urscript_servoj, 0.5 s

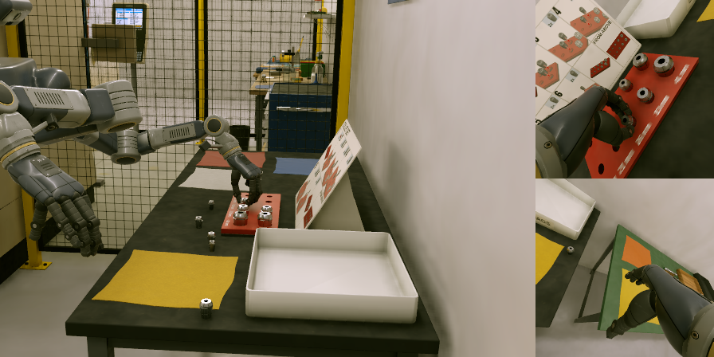R joints -19 106 69 122 -77 -98 -85, 360 -393 213, 0 0 -100, 96 -28 0, 96, tips 15 -12 123, 21 106 124, 4 106 125, -13 107 122, -28 104 102. L joints 61 64 -65 73 73 -70 -25, 578 363 43, 0 0 -100, -90 44 0, 17, tips 15 -28 124, 24 -61 125, 6 -60 125, -10 -43 56, -22 -42 51. Torso joints 537. Base. Camera 721 -1202 554, -5 96 -27, 100 6 2
servoj([-0.3334, 1.8425, 1.1994, 2.1222, -1.3417, -1.7056, -1.4883]) # right
rq_move(0) # right
set_thumb([0.015, -0.012, 0.123]) # right
set_index([0.021, 0.106, 0.124]) # right
set_middle([0.004, 0.106, 0.125]) # right
set_ring([-0.013, 0.107, 0.122]) # right
set_little([-0.028, 0.104, 0.102]) # right
servoj([1.0707, 1.1253, -1.1386, 1.2760, 1.2683, -1.2193, -0.4379]) # left
rq_move(210) # left
set_thumb([0.015, -0.028, 0.124]) # left
set_index([0.024, -0.061, 0.125]) # left
set_middle([0.006, -0.060, 0.125]) # left
set_ring([-0.010, -0.043, 0.056]) # left
set_little([-0.022, -0.042, 0.051]) # left
set_torso([0.537])
set_base([0.000, 0.000, 0.0000])

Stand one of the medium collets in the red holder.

servoj([1.0725, 1.1138, -1.1423, 1.2751, 1.2616, -1.2114, -0.4434]) # left
rq_move(250) # left
set_thumb([0.017, -0.045, 0.119]) # left
set_index([0.022, -0.053, 0.123]) # left
set_middle([0.005, -0.053, 0.122]) # left
set_ring([-0.011, -0.043, 0.056]) # left
set_little([-0.021, -0.041, 0.051]) # left
